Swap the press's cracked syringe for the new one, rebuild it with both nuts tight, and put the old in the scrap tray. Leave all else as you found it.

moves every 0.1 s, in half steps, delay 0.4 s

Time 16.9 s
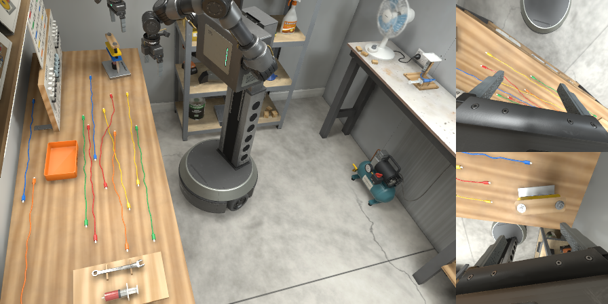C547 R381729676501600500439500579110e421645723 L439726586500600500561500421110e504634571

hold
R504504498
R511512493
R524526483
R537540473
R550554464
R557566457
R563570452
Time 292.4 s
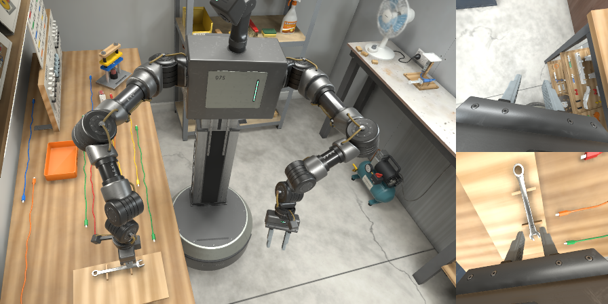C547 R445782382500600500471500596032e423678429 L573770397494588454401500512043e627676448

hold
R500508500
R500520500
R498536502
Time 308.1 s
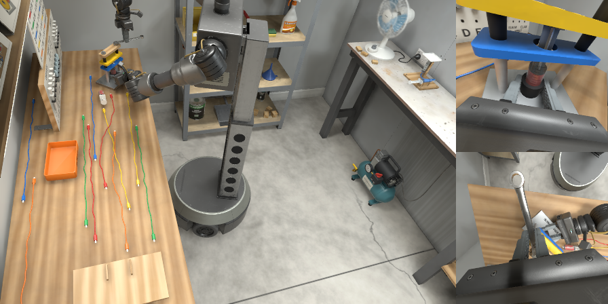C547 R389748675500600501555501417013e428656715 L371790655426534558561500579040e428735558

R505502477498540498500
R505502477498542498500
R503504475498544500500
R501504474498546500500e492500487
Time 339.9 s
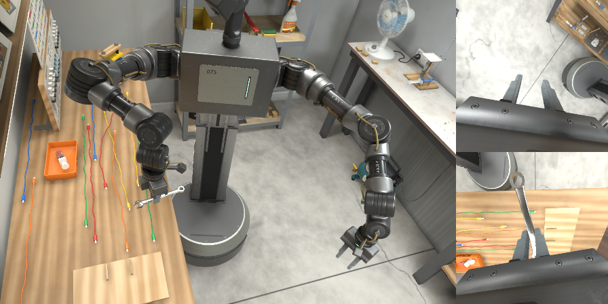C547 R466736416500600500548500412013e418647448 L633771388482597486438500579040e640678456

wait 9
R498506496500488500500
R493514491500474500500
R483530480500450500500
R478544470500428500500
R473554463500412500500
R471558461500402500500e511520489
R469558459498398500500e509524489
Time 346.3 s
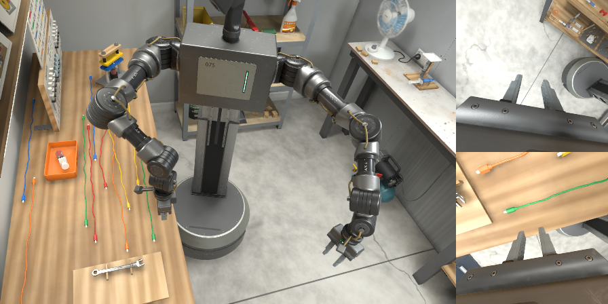C547 R466779437500600500483500599028e422675465 L615771393481597489447499585040e630678461

B440503448
B449502456
B459502464
L503504496 B472501476
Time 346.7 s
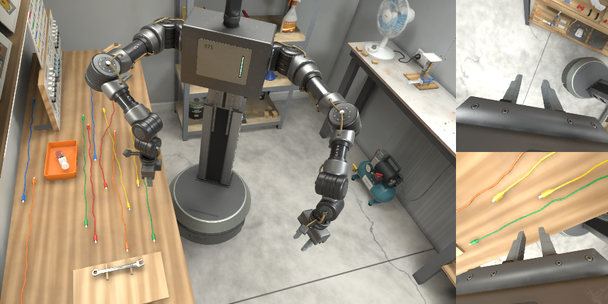C547 R451778470500600500498500600028e413675497 L592771405479597491460500592040e618678468

R501504492 B486501488
R503504490 L505508493 B496500494
B500500490
B500500479
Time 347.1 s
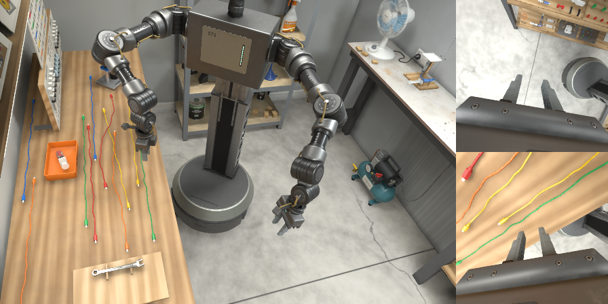C547 R443777500500600499510501600028e408675534 L575770418479597493472500596040e607678477

R497500504 L494496503 B499500467
L493494505 B499501457
R495500507 L492496503 B498501448
B498501441
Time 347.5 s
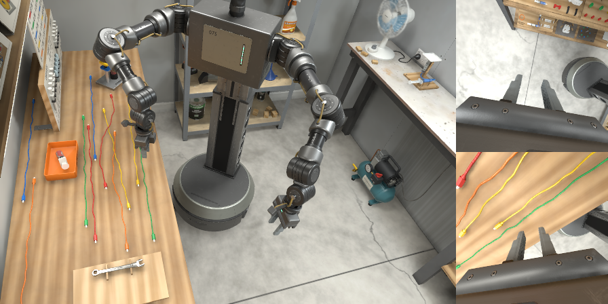C547 R440778503500600500513500599028e406675543 L570772417478597495475499597040e603678477

B498501435
L500500500 B498501428
B497501423
R498500504 B497501418
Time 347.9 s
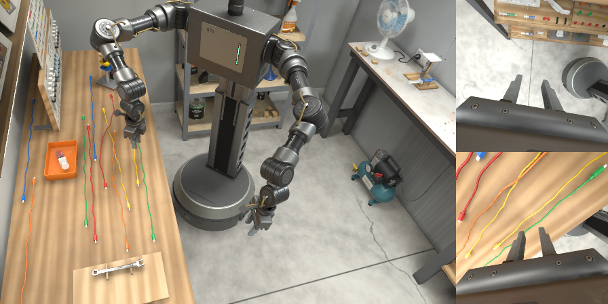C547 R428778517500600500525500597028e400675556 L546771415478597497487500599040e589678471

B497501417
B497501415
L500500500 B497501415
B498501417
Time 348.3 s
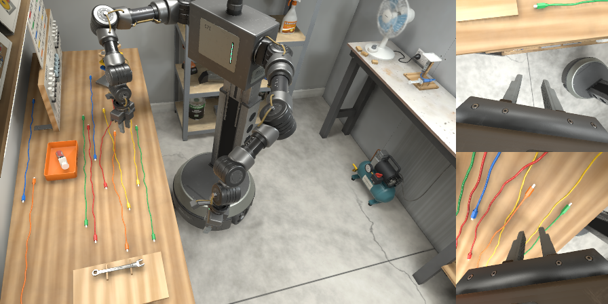C547 R409778544500600500547500588028e391675592 L499771417478597503511500599040e552678461

B498501420
B498501424
R500498500 L502500500 B498501429
B498501436
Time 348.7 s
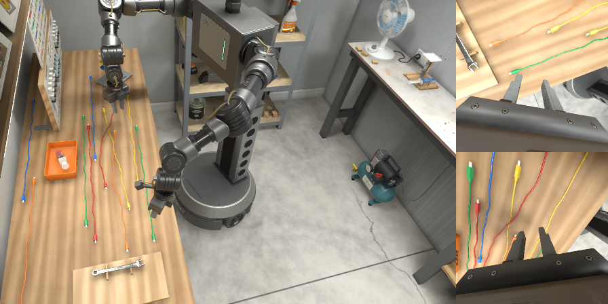C547 R397778577500600500567500574028e391675627 L454771432479597508534500594040e515678462

B498501442
B498501451
R502500498 L502500498 B499501460
L502500498 B500501470
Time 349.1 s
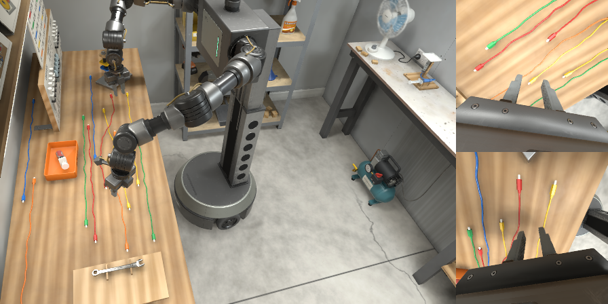C547 R393778606500600500581500559028e398675656 L419771452481597512553500585040e485678469

L503500496 B500501480
R500500496 B500501490
L503500496
hold
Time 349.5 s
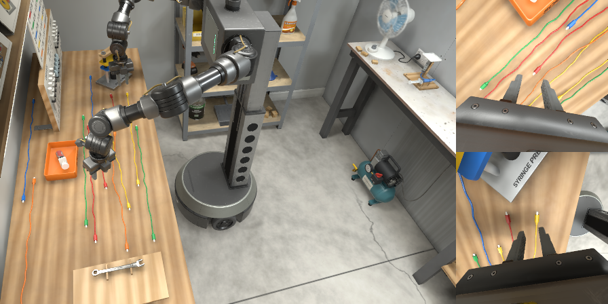C547 R394778621500600500587500549028e404675670 L403771466483597514562500578040e472678474

hold
R500500500
hold
hold
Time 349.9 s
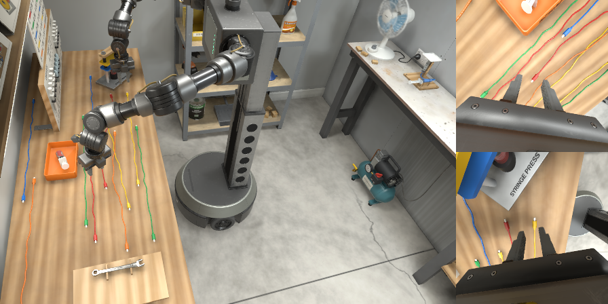C547 R394778624500600500588500547028e406675674 L399771469483597514564500577040e467678476

hold
R502492498500512500526 B500500500
R504482498500528500500
R505466495500552500500
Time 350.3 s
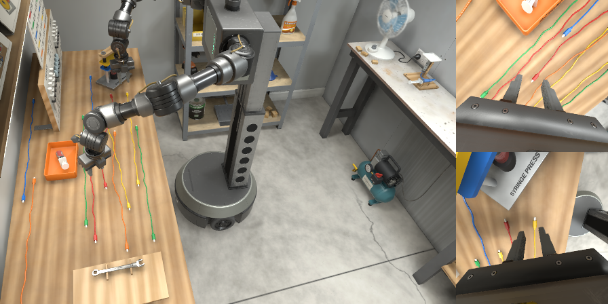C547 R394778624500600500588500547028e406675674 L399771469483597514564500577040e467678476

R507454491500572500500
R507444489500588500500
R507440489500596500500
R507436491500600500500e504460502
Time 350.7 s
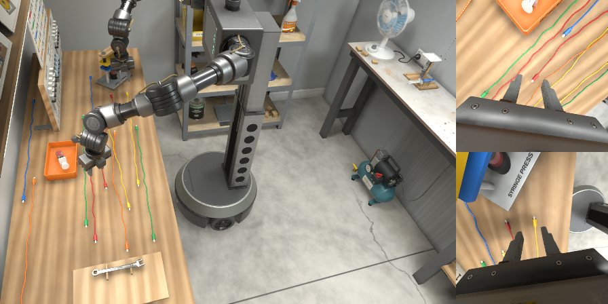C547 R395776624500600500594500535044e406674674 L399771468483597515564500577040e467678476

R507436493500600500500e506448499
R505438495500598500500e510436497
R502438498498600500500e510446501
R495440507500600500500e513444507
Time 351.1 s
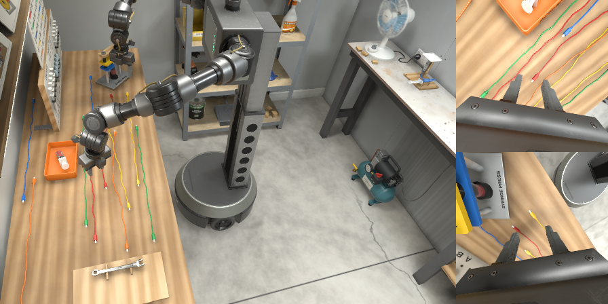C547 R396762622500600500593500464054e407669676 L399771468483597515564500577040e467678476

R488444516500600498500e512454517
R483452526500600498500e511466521
R478460535500602500500e512470529
R471472542500600500500e508484533
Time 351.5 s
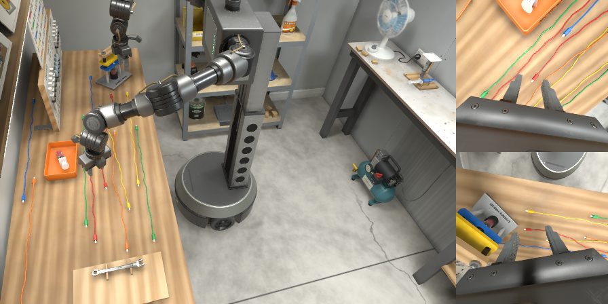C547 R396750621500600500547500412054e409657676 L399771468483597515564500577040e467678476

R465478546500600500500e506492536
R464486551500600500500e508488533
R464492553500598500500e508492531
R462496553500600500500e504506532
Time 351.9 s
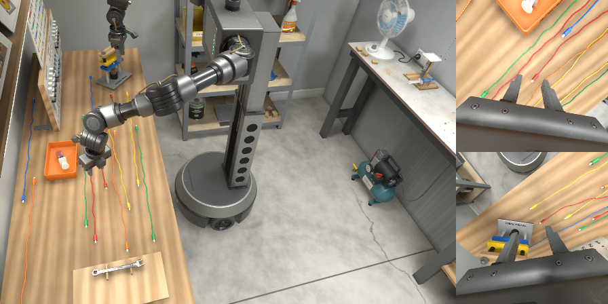C547 R392741628500600500478500403054e411651682 L399771469483597515564500577040e467678476

R464498553500600500500e503506528
R462500553500600500500e505500524
R462500553500598500500e505502526
R464500551500594500500
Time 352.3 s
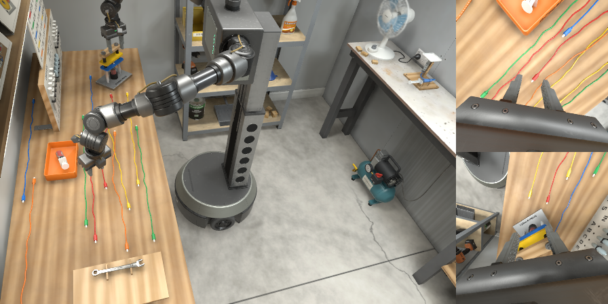C547 R384739638500600500419500441054e412650689 L399771468483597515564500577040e467678476

R469500546500586500500
R476500533500564502500e504502514
R485500522500540502500e504488502
R493498509500518500500
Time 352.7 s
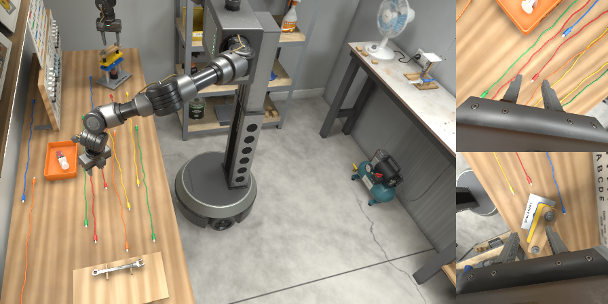C547 R376739649501600500400501507054e413651694 L399771468483597515564500577040e467678476

R500498502500506500500
hold
R500500500
R500502500
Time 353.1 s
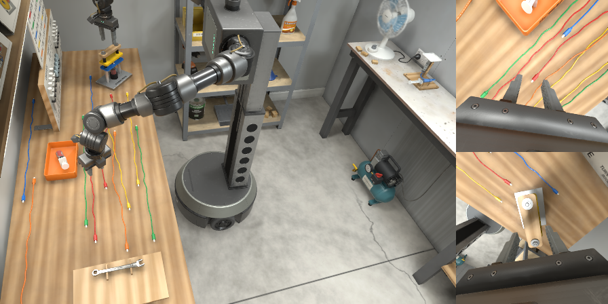C547 R372739654500600500408500539054e413651696 L399771469483597514564500577040e467678476

R500510500
R502522498500502500500
R502540498
R500554498500504500500
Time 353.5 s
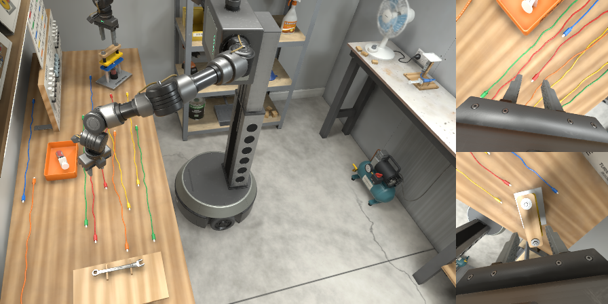C547 R372739654500600500408500540054e413651696 L399771469483597514564500577040e467678476

R500556500
R500548500
R500536500
R502526500
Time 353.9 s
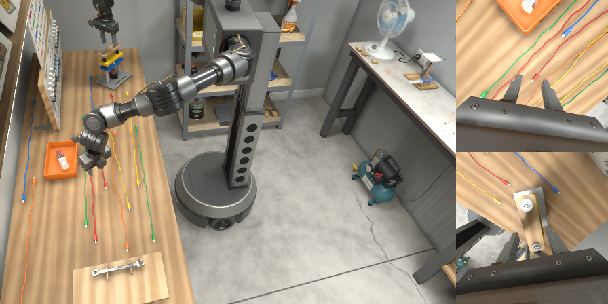C547 R373747653500600500409500541054e412656696 L399771468483597515564500577040e467678476

R502516500
hold
hold
R500498500500500500474
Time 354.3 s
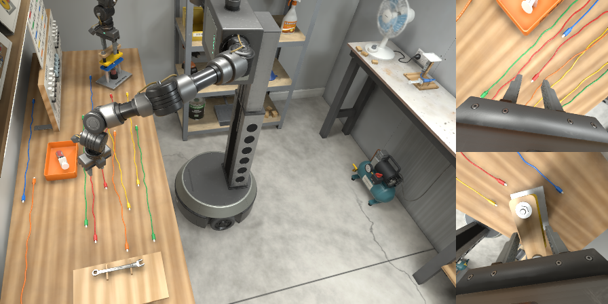C547 R373755653500600500409500542054e410661695 L399771469483597515564500577040e467678476

hold
hold
hold
hold
hold
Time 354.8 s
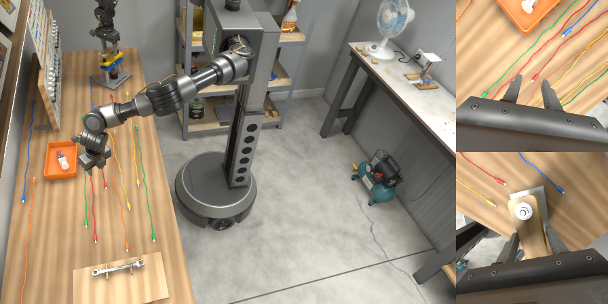C547 R373756653500600500409500542054e410662695 L399771469483597515564500577040e467678476

hold
hold
hold
hold
R500492500
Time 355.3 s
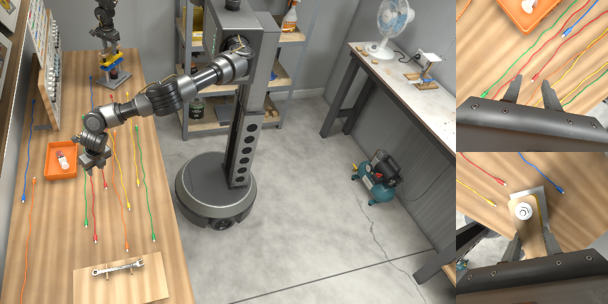C547 R373756653500600500409500542039e410662695 L399771469483597515564500577040e467678476

R500484502500498500500
R499478508500492500500
R500472516500482500500
R499472524500472500500e509470509
R497474529502468502500e509472511
R496476531503468506500
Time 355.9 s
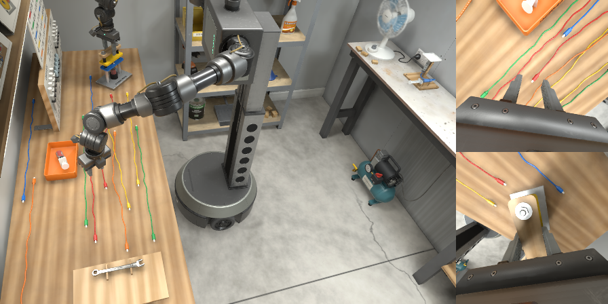C547 R372756654500600500408500540039e410661696 L399771468483597515564500577040e467678476

R494476531503468508500
R492476533503466508500
R492460531501466506500e509494525
R497458527500468502500e509496525
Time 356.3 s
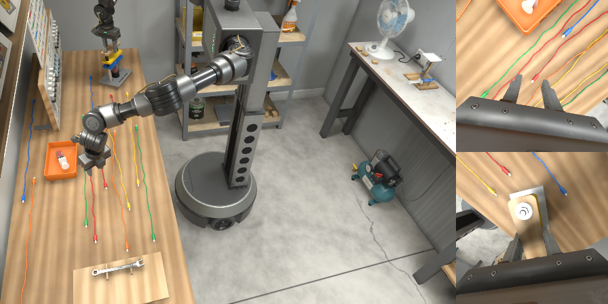C547 R373755658503600499403503523039e411660698 L399771469483597515564500577040e467678476

R503464524498470500500e508492519
R507472523498470500500e510484517
R503472526500468502500e507484511
R501472528500468502500e508490515
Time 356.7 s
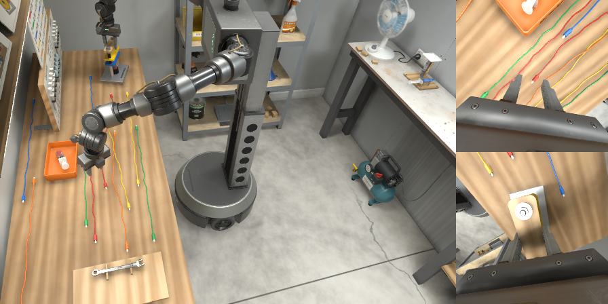C547 R370753666500600501400500495039e413659703 L398771469483598514564500577040e467678476

R501476528500470502500
R505478526500470500500
R505478524500472500500
R506484515500480500500
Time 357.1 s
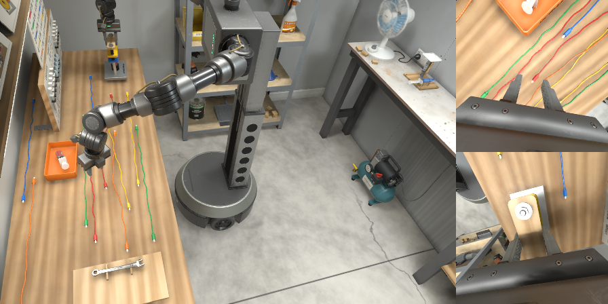C547 R370753672500600500404500471039e415659707 L399771469483598514564500577040e467678476

R505490505
R504492498500498502500
R504508498500498502515
R504502498
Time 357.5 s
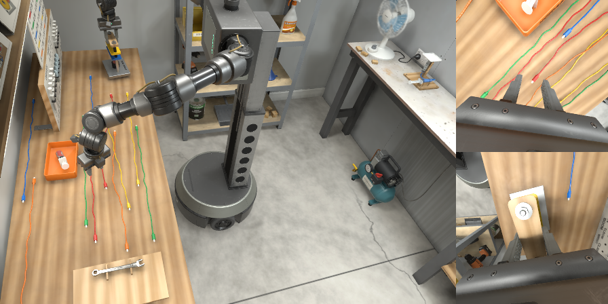C547 R370753677501600500412501453039e416659710 L398771469483598514564500577040e467678476

hold
hold
R500510504
hold
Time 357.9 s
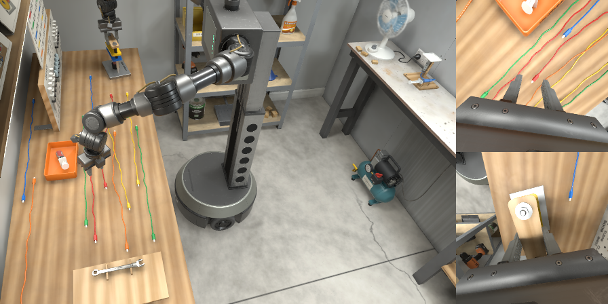C547 R370755677499600500412499452049e416660710 L399771469483597514564500577040e467678476

hold
hold
hold
R500490500
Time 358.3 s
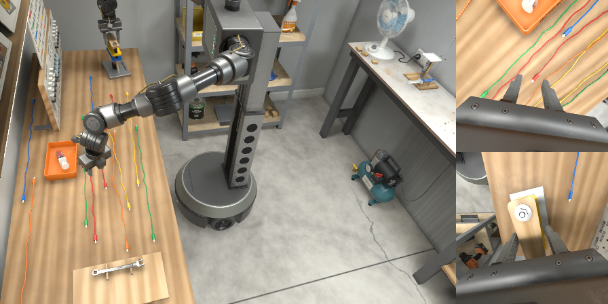C547 R370756677500600500413500451054e415661710 L399771469483597515564500577040e467678476

R498476500
R498456500
R502444500500500500526
R510446497
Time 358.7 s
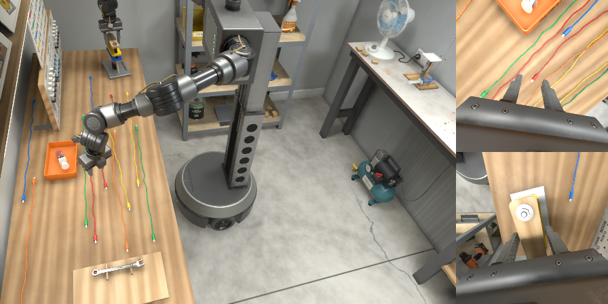C547 R370755677500600500413500451054e416660710 L399771468483597515564500577040e467678476

R521460491
R544476483
R565486474e517482522
R585490468e519484526
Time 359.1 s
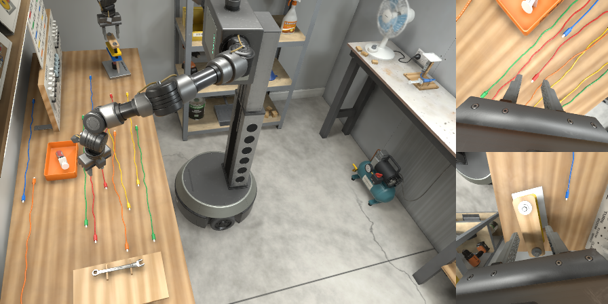C547 R370745677499600500413500451068e417655711 L399771469483597515564500577040e467678476

R592488465e517486522
R588488465e512492517
R575490469e509488509
R554494477
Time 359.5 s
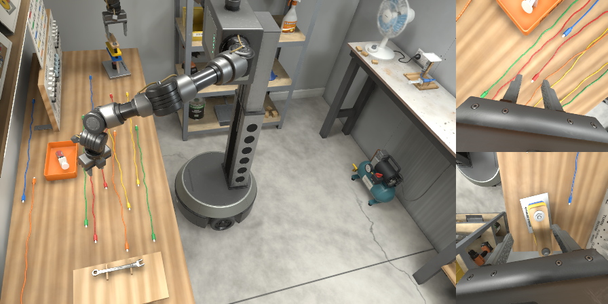C547 R382742672499600500413500451080e421651715 L399771469483597515564500577040e467678476

R533496486
R513498494
hold
R502500500
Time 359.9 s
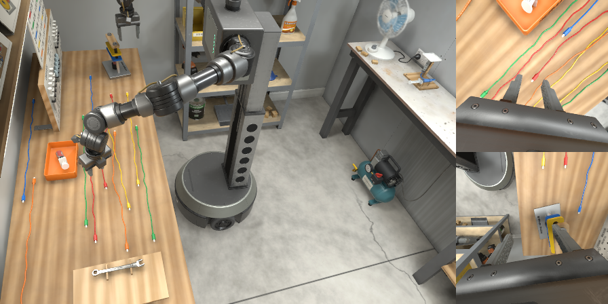C547 R398740666499600501413500451080e423649718 L399771468483597515564500577040e467678476

hold
hold
hold
hold
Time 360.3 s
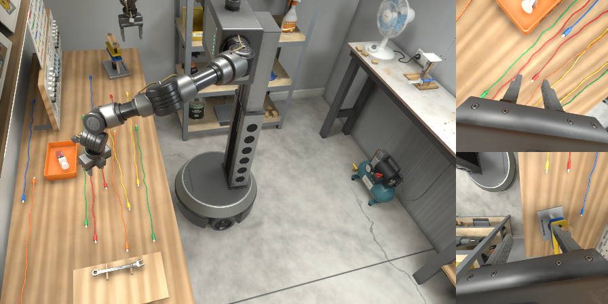C547 R400739665500600501413500451080e423649718 L399771469483597515564500577040e467678476

hold
hold
hold
hold
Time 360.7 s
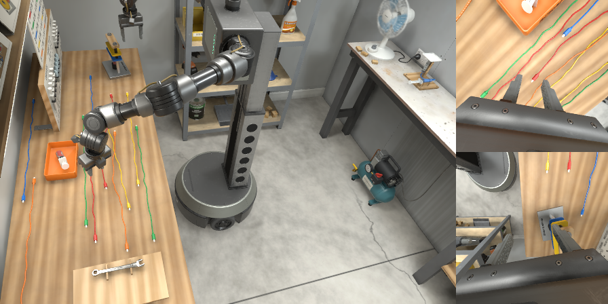C547 R400739665500600500413500451080e423649718 L399771468483597515564500577040e467678476

hold
hold
hold
hold
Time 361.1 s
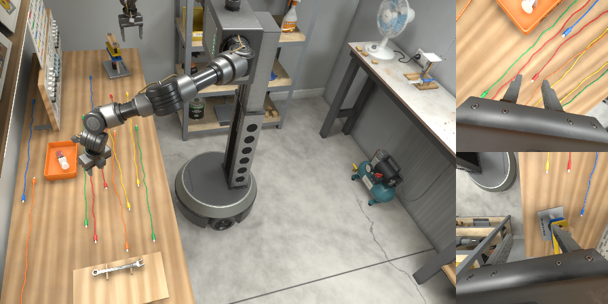C547 R400739665500600500413500451080e423649718 L399771469483597515564500577040e467678476

done
